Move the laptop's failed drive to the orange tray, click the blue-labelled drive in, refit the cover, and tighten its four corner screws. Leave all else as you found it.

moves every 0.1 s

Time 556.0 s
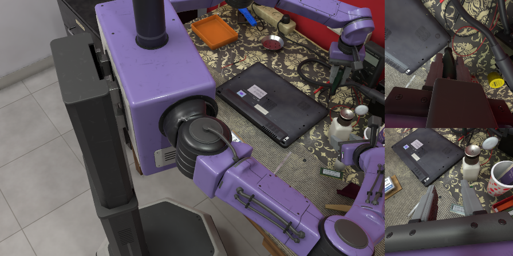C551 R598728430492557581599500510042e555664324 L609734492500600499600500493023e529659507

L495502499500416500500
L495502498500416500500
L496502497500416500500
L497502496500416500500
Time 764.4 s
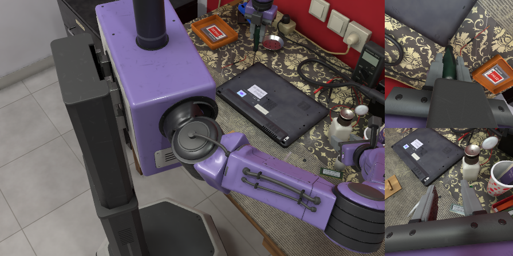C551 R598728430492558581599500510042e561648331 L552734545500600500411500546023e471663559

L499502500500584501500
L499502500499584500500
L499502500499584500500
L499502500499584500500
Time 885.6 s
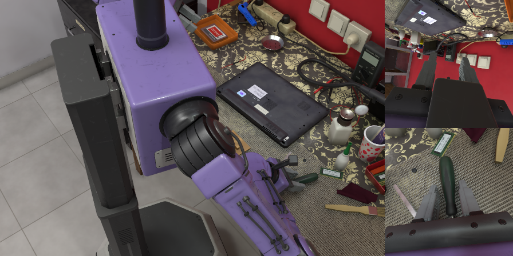C551 R574768421573564523530500405036e546700332 L500722548579558480525500597042e397644521

R500490500
R500481500
R500473500500500500534
R500460500
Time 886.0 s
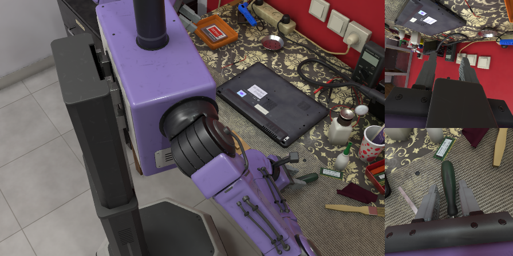C551 R574765421573564523530500405036e547698331 L500722548579558480525500597042e397644521

R501448500
R500438500e506479489
R500436500e506479490
R499452500
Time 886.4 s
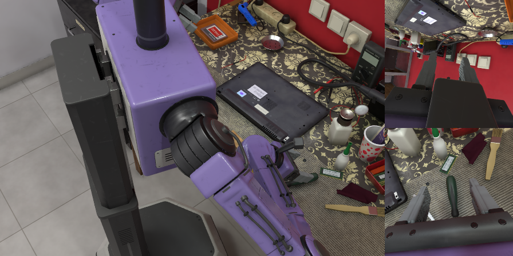C551 R574746421573564523530500405070e549692328 L500722548579558480525500597042e397644521

R500471500
hold
hold
hold
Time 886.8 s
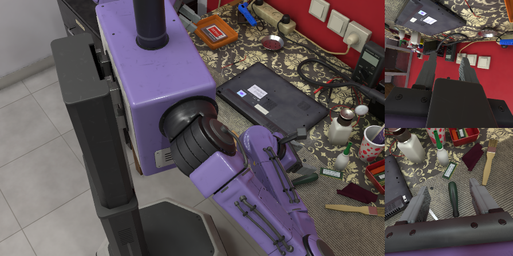C551 R574739421573564523530500405070e549690327 L500722548579558480525500597042e397644522

hold
hold
hold
hold
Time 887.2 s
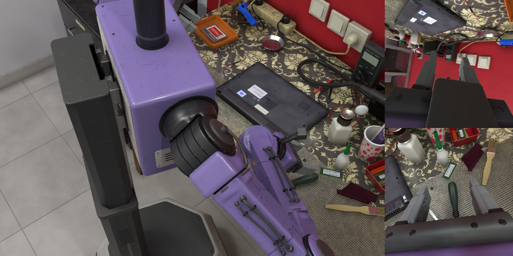C551 R574739421573564523530500405070e549690327 L500722548579558480525500597042e397644522

hold
hold
hold
hold
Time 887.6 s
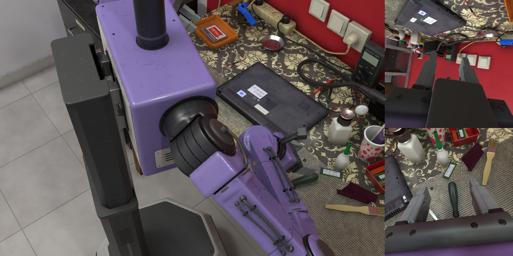C551 R574739421573564523530500405070e549690327 L500722548579558480525500597042e397644522

done
